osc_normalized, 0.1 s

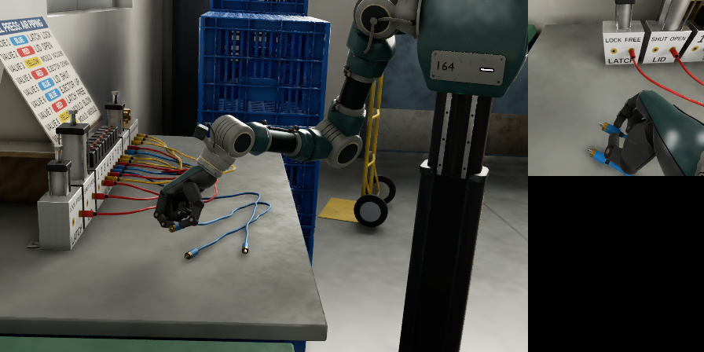R 376 -455 42, 49 24 -84, 11 -97 -22, 3, tips 18 32 107, 19 56 108, 7 43 64, -9 41 58, -21 41 52. Base. Camera 1324 164 492, -87 -40 -28, -43 90 5

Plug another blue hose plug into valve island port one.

[0.000, 0.000, 0.000, 0.000, 0.000, 0.000, 1.00, 0.000, 0.000, 0.000, 0.000, 0.000, 0.000, 0.000, 0.000, 0.000, 0.000, 0.000, 0.000, 0.000, 0.000, 0.000, 0.000, 0.000, 0.000]
